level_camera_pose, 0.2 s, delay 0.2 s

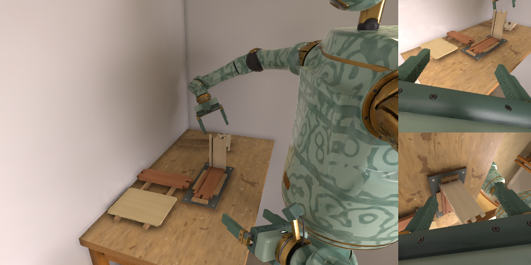R 65 468 1070, 35 77 -53, 92 -40 4, 96. L 106 434 465, -46 18 87, 88 26 40, 110. Base. Camera 1477, -1 42 91, 100 2 0
R516617518535577447592460504096 L526608366454518587588526540110 B500500500

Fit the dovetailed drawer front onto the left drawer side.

R522626527509579439598484494096
